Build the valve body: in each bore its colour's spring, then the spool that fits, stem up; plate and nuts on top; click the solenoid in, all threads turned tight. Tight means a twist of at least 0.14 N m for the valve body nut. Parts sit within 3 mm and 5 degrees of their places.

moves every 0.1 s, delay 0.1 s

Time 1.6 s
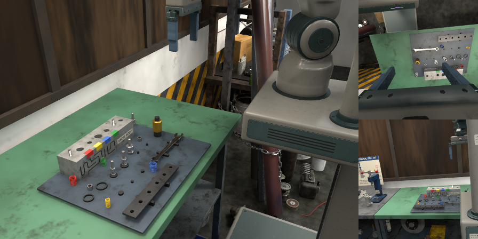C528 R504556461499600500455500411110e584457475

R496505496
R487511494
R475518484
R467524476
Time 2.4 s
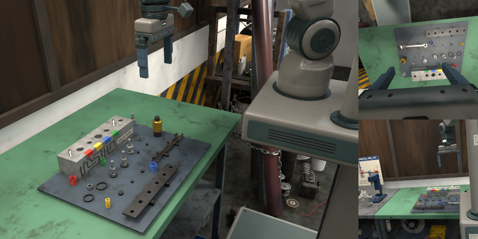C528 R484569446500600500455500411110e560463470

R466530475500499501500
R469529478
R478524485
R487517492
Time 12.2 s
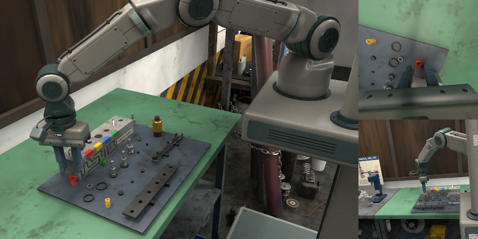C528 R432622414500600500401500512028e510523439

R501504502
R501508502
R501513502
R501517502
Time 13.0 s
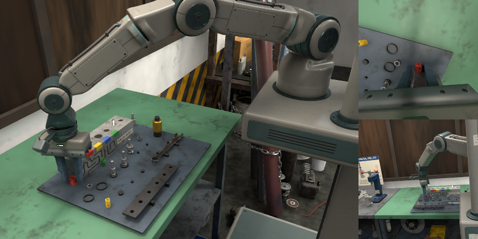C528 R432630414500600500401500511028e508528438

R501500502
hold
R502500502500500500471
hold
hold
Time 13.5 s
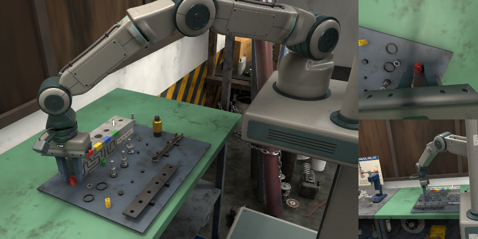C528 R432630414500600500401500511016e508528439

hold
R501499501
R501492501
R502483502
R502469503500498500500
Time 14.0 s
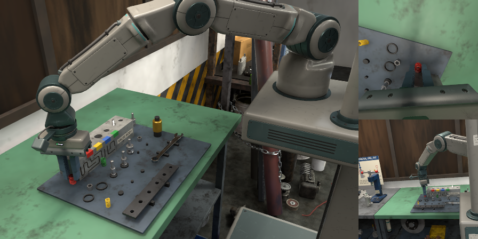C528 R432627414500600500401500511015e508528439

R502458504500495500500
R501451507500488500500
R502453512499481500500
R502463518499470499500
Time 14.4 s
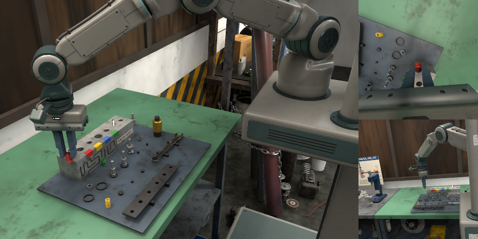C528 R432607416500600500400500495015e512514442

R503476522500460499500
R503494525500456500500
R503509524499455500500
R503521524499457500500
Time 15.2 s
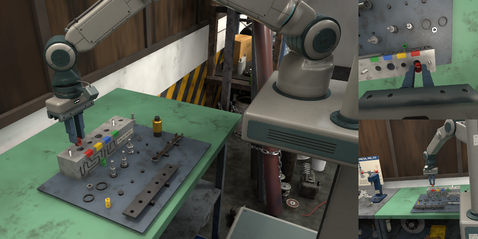C528 R433611431501600500452500412015e509510456

hold
hold
hold
R502501502
R502504501
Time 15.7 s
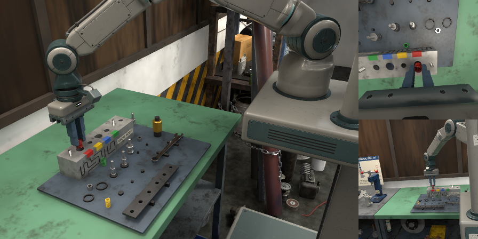C528 R433613432501600500455500410015e509511456

R502506501
R501508501
R501510501
R502512501
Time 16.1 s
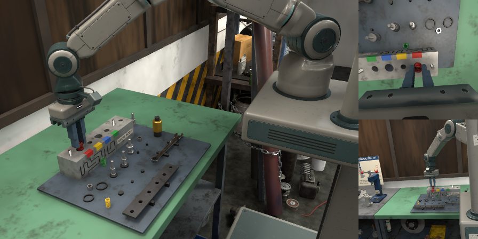C528 R433615432501600500455501411015e508512456

R502508501
hold
hold
R501500501499500500510
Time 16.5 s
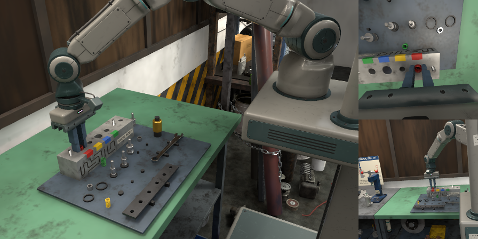C528 R433618432500600500455500411015e508514456

R501500501499500500509
hold
hold
R502499501
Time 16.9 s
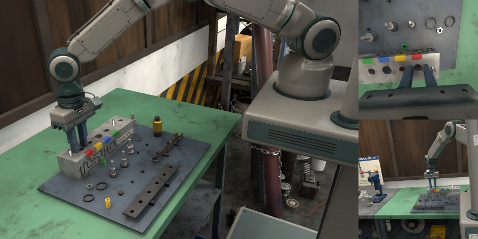C528 R433618432501600499455500411024e507514456

R502491501
R504482498
R512477484
R522479469
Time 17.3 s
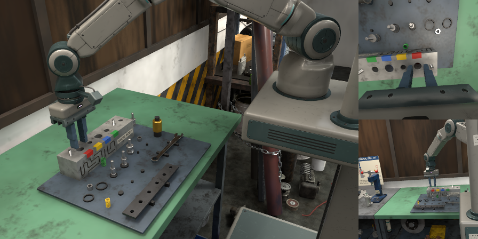C528 R434613431500600499455500411024e509511456

R529490459
R531503457e508503470
R531513457e506510468
R530517457500500500500e505514466
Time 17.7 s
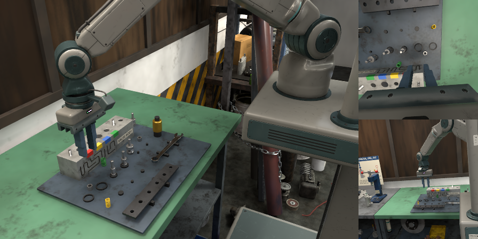C528 R446610413500600500455500411024e515504449

R529520458e504518465
R527522463e502522467
R519520474500500500500e500523473
R512516485
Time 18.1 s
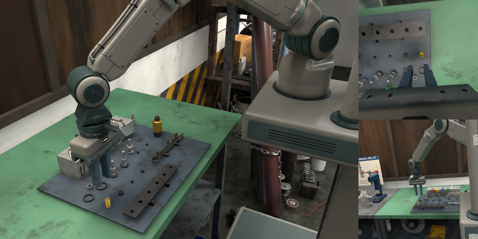C528 R457619396501600500455500411024e518506438

R506509495
hold
hold
R501500501
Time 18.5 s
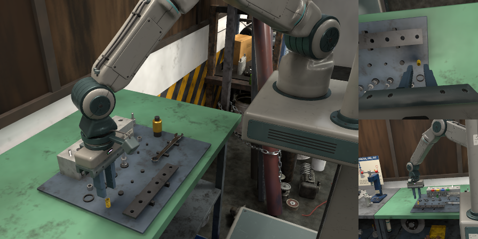C528 R459622394500600500455500411024e519508435

R501501501
R501504501
R500508501
R500513501
R501516501
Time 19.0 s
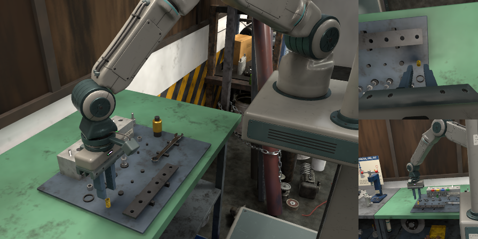C528 R459624394500600500455500411024e518509435

R501515501
R501510501
R501505501
hold
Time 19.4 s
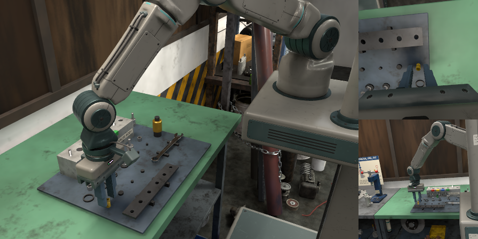C528 R459629393500600500455500411024e517513434

hold
hold
R501500501500500500476
hold
hold
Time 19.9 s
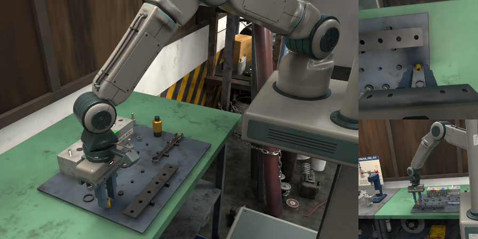C528 R459629393500600500455500411016e517513433

hold
R500496504
R498488508
R493480519
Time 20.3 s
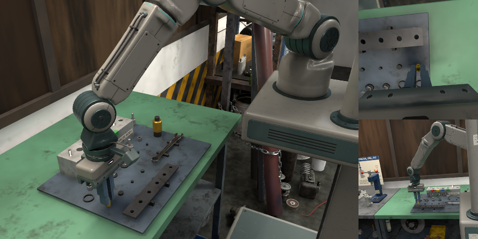C528 R459628394501600500456500410009e517513434

R485475536
R480476546
R478478550
R479481550
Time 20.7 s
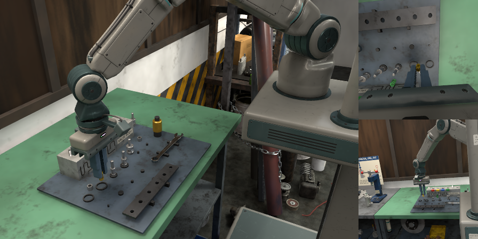C528 R452619409500600500455500411009e516506442

R479483551
R478486552
R478490551
R482497543
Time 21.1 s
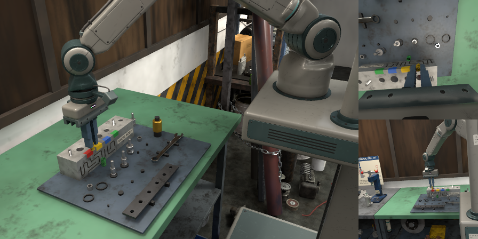C528 R442611430500600500455500411009e513503455

R489505529
R495508515
R499505506
hold
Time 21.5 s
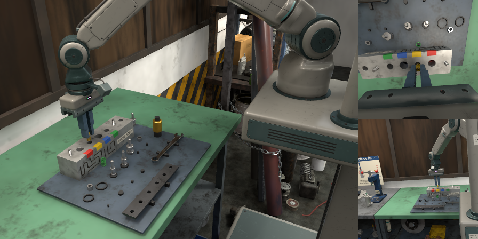C528 R437613440500600500455500411009e511505462

hold
R501500501
R501501501
R501503502
R502506502
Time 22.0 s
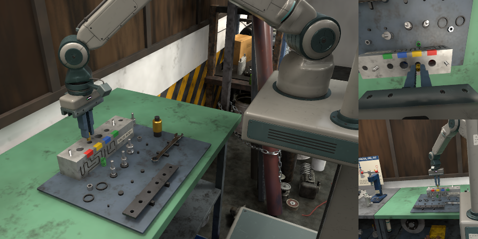C528 R437613440500600500455500411009e510506462

R502508501
R501509501
R501511501
R501510501
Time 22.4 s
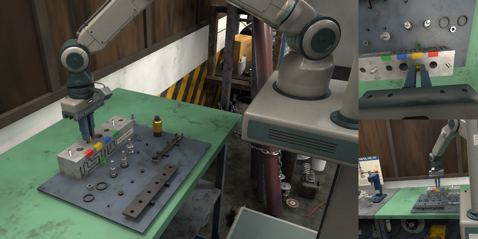C528 R438616440500600500455500411009e510507462

hold
hold
hold
R501500501500500500516
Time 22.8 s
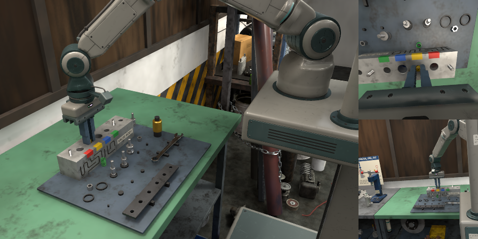C528 R438618440500600500455500411009e509508461

hold
hold
hold
R502497501
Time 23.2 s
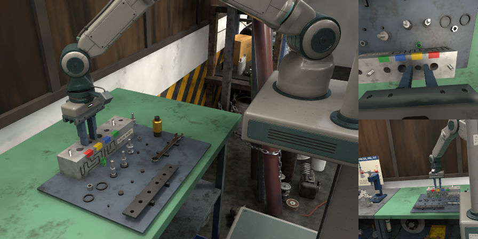C528 R437618440500600500455500411025e509508461

R502491501
R509487496
R520488488
R525498485
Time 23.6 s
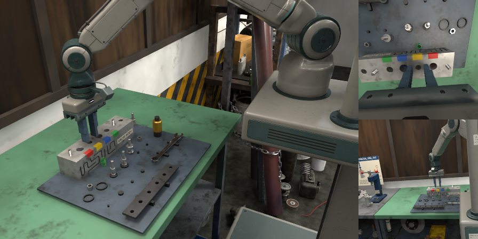C528 R440614439500600500455500411025e510506461

R522515488
R514525493
R507522497
R503513500
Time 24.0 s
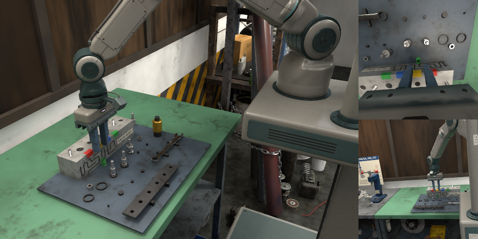C528 R447620434500600500455500411025e513503458

hold
hold
hold
R501504501
R501509501
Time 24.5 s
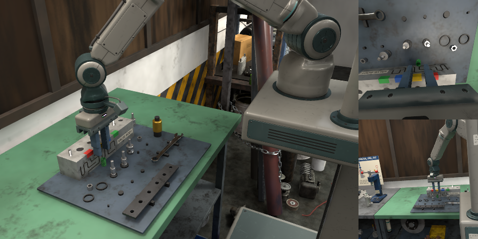C528 R448622434500600500455500411025e512505457

R501514501
R500516501
R501514501
R501510501
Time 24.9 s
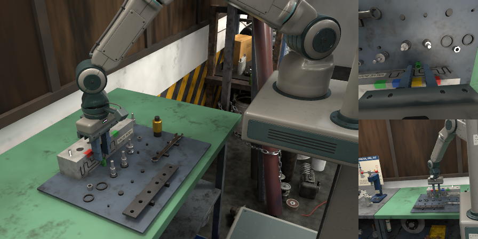C528 R447628434501600500455500411025e510509456

R501505501
hold
hold
hold
